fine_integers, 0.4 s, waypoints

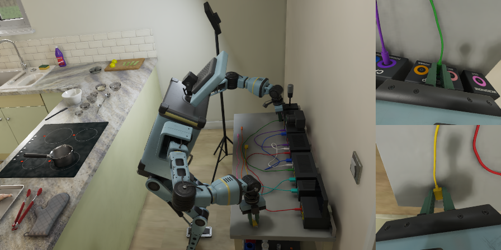R 419 -474 17, 4 -13 -99, 95 32 0, 19. L 620 363 50, 14 0 -99, 0 100 0, 11. Base. Camera 411 -1521 1239, -18 83 -53, 98 14 -13
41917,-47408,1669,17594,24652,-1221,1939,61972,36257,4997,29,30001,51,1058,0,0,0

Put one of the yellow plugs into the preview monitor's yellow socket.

42213,-47367,1545,17595,24674,-1270,0,62148,36305,4883,16,29908,-36,0,47,5,-11
